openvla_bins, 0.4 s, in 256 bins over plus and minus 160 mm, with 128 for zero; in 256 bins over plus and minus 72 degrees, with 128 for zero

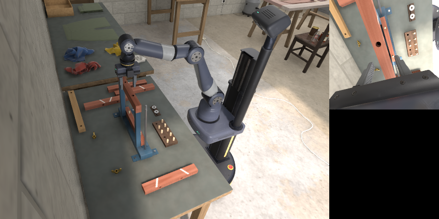R -185 -121 1125, -9 75 66, 90 -22 37, 55. Base. Camera 1789, 7 -74 -67

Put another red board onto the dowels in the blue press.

127 143 142 129 128 127 129 128 128 128
